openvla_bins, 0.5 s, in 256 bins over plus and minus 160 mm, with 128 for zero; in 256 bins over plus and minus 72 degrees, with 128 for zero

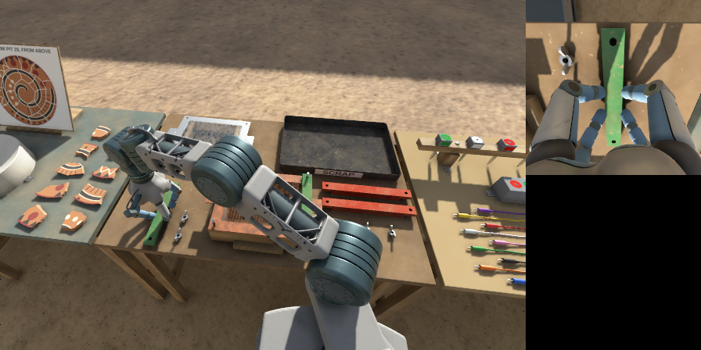R -307 104 781, 0 64 77, -62 -60 51, 43, tips 0 -31 156, 31 0 157, 0 31 156, -30 0 157. Base. Head 9 50. Camera 691, 0 -64 -77

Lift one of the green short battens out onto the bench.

128 131 132 128 128 128 88 128 113 131 150 128 135 128 150 135 106 128 135 128 128 128 128 128
